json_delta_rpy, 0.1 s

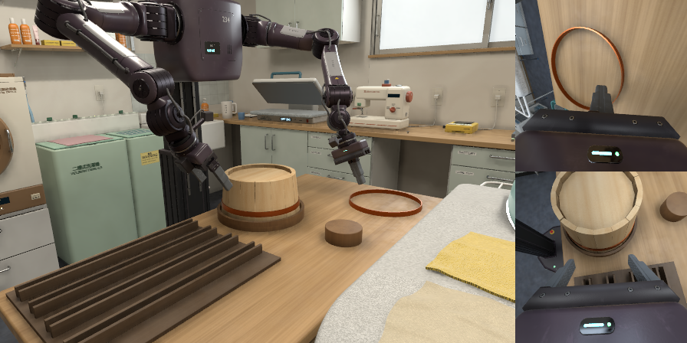R 410 -303 142, 5 57 -82, 100 -9 0, 100. L 594 160 63, 42 1 -91, -91 1 -42, 0. Base. Camera 1082 -892 401, -64 72 -26, 75 66 -3

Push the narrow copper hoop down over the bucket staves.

{"right": {"position": {"x": 0.0, "y": 0.9, "z": 0.0}}, "left": {"position": {"x": -0.3, "y": 0.8, "z": -0.2}}}
